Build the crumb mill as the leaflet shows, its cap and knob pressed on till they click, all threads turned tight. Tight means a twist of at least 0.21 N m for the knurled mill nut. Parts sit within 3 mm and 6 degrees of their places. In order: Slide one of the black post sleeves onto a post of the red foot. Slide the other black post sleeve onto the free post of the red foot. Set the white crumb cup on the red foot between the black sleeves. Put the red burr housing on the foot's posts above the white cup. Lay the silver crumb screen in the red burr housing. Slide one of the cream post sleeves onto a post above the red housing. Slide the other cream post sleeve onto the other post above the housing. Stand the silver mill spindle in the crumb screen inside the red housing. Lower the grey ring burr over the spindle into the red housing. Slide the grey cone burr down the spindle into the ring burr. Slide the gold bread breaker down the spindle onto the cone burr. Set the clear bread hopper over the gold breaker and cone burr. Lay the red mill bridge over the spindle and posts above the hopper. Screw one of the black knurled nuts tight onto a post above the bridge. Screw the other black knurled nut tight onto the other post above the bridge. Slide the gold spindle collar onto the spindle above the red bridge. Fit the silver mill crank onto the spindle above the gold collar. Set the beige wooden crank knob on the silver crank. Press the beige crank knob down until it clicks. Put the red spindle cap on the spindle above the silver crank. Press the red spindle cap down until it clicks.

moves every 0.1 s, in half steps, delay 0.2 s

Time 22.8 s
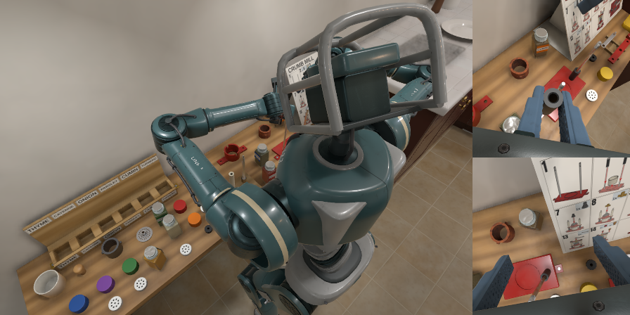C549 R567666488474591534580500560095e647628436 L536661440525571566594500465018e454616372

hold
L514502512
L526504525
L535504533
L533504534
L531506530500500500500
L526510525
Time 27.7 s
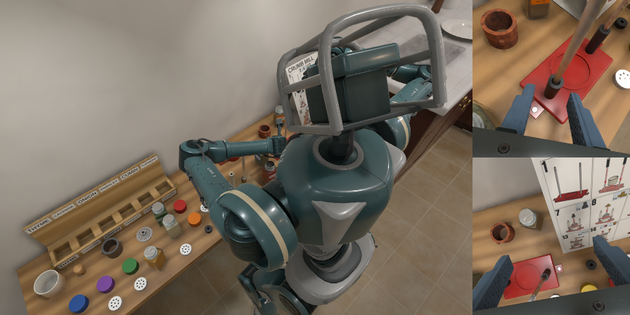C549 R567666488474591534580500560095e647628436 L539700440521572566595500470053e461642377

L438406463498478500500e454438472
L432412461496478501500e453440466
L419426455496476501500e447450453
L408446451496474501500e443456444
L399472448496476501500
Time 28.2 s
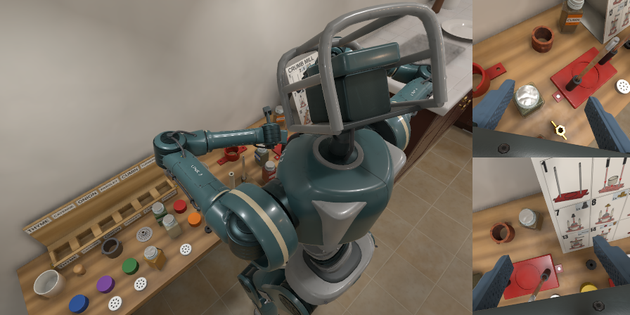C549 R567666488474591534580500560095e647628436 L521679429507574567599500489086e448627368

R500498500 L394490449496478501500
L389508447496478501500
L390514449496478501500e444500407
L392518449496478501500e452498404
L394516449496478499500
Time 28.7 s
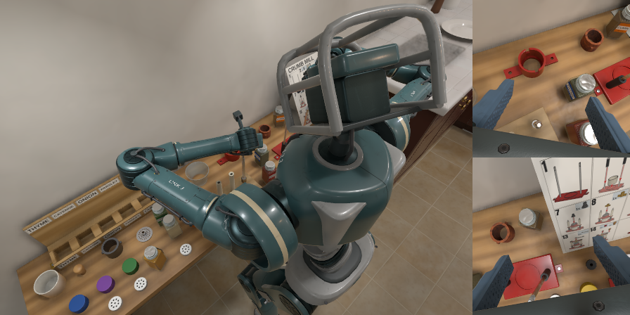C549 R567666488474591534580500560095e647628436 L493678416494576565600500509086e432625347

L393518447496480499500
L393518447496480501500
L395518445496480501500e484506389
L395516443496478501500e492500390
L398516440496478499500e500500391
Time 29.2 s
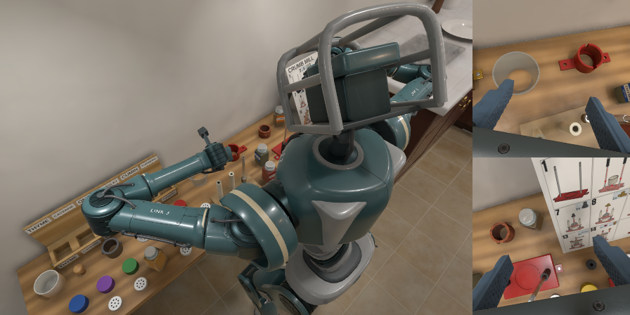C549 R567666488474591534580500560095e647628436 L465683403483578560596500527086e424626318

L400516436498478498500
L401518432498478498500
L405516429496478499500
L406516427496480499500
L406518427498480498500
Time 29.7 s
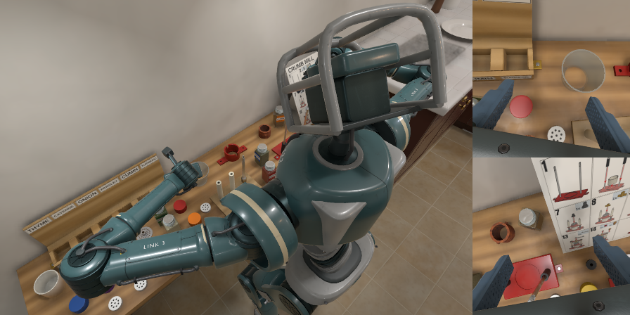C549 R567666488474591534580500560095e647628436 L442687387474580554590499544086e427628289

L406518425498478498500
L408516424497478496500
L408516426497478496500
L408518426496478499500
L406518427496478499500
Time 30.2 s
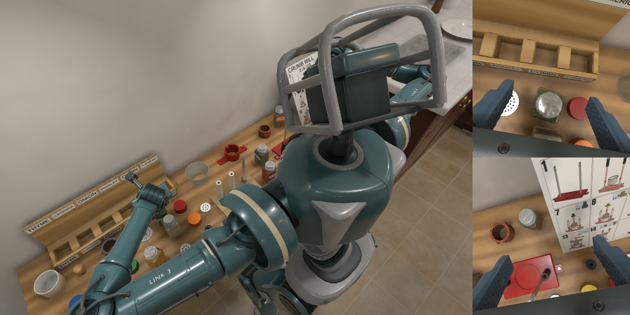C549 R567666488474591534580500560095e647628436 L415691366466582546578498562086e436630268

L406516427498478498500
L408516424498478498500
L408516424498480498500
L408516426497480496500e510506488
L408516426497478496500e505506495
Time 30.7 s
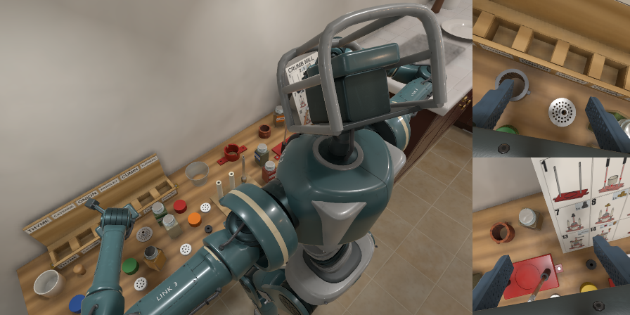C549 R567666488474591534580500560095e647628436 L393695349460583538567498574086e442630260

L408516426498478498500e500502502
L410516426496478499500e495498509
L410518426496478499500
L408516426498478498500
L408516424498478498500
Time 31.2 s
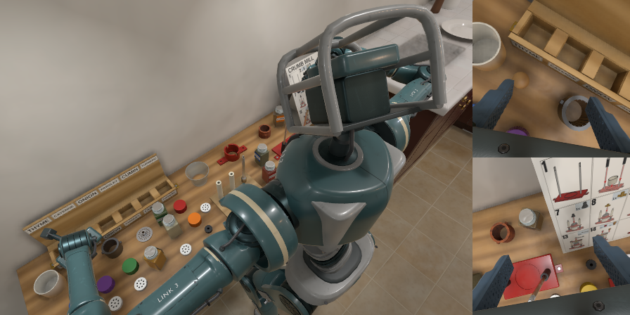C549 R567666488474591534580500560095e647629436 L368700330456585527551499586086e442631261

L413514428498480498500
L426514438498484498500
L443510454498486500500
L468504474498492500500e486498518
L489500492e493496507
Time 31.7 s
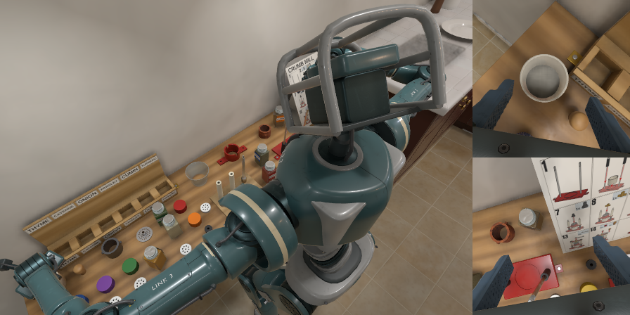C549 R567666488474591534580500560095e647629436 L348704314453586519536499593086e436632269

L498500498e498496500
Le498500500
hold
hold
L502500502500508500512
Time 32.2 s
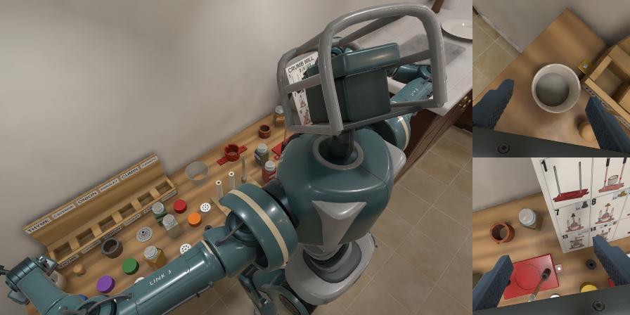C549 R567666488474591534580500560095e647628436 L346704312453586518535500594086e435631270

L503502504500518500500
L501502506500526500500
L501500508500530500500
L501500506500526500500
L503500504500520500500
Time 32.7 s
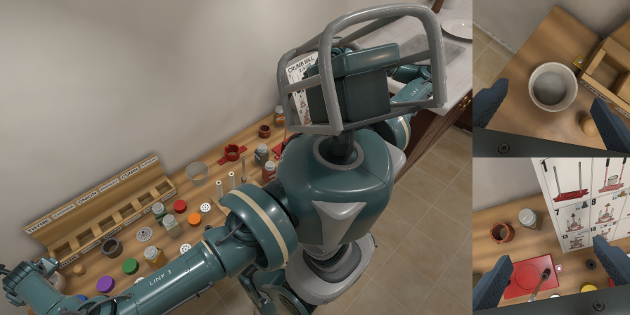C549 R567666488474591534580500560095e647628436 L346704314457587525550500587098e435631270

hold
L500500502500504500500
hold
L500500500
hold
